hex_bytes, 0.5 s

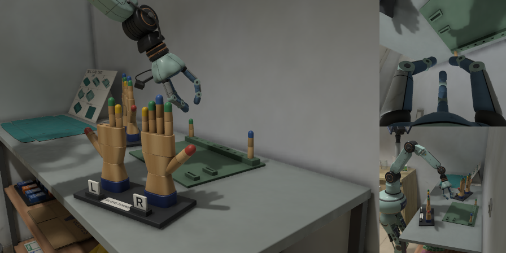R -9 152 946, 48 88 3, 42 -25 87, 30, tips 0 -23 146, 20 12 147, -20 11 146. Base. Camera 372, -1 22 97, 100 3 0

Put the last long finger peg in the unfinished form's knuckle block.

63ABC8C6E7947D4735CA5800800800800800800800800800800800800
